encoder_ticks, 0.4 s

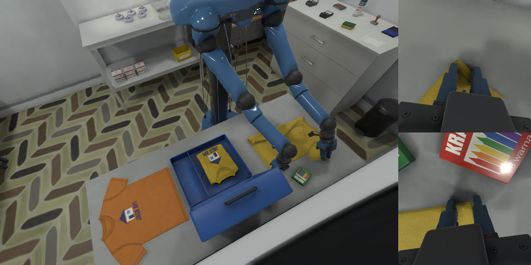R joints -7 55 25 0 -80 10, 698 -136 794, 1 -1 -100, -5 -100 1, 27. L joints -5 48 35 -2 -54 3, 787 157 799, 48 -2 -88, -5 -100 -1, 24. Torso joints 623. Base. Camera 875 -653 1823, -51 21 -83, 48 87 -8
1963,2672,2334,2044,1140,2165,27,1989,2595,2442,2028,1432,2082,24,623,0,0,2048

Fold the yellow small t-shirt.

1958,2699,2268,2044,1175,2170,10,1989,2605,2411,2029,1450,2082,10,622,0,0,2048
